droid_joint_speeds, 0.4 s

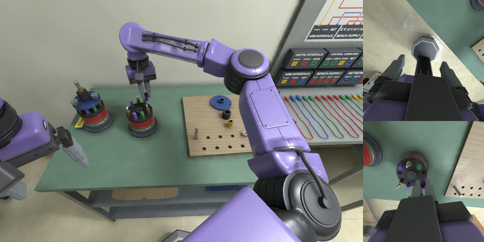R joints 110 32 76 69 -36 -114 86, 606 -206 188, -1 0 -100, -23 -97 0, 13. L joints 147 36 71 114 103 108 -145, 350 86 306, 0 0 -100, 0 -100 0, 94. Torso joints 677. Base. Head -34 49. Camera 116 -42 591, 55 -37 -75, -56 -83 0

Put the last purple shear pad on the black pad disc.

[-0.03, 0.00, -0.04, 0.02, -0.06, 0.10, -0.04, 0.93, 0.00, 0.01, 0.00, 0.01, 0.00, 0.00, -0.01, 0.00, 0.000, 0.000, 0.000, 0.000, 0.00, 0.00]
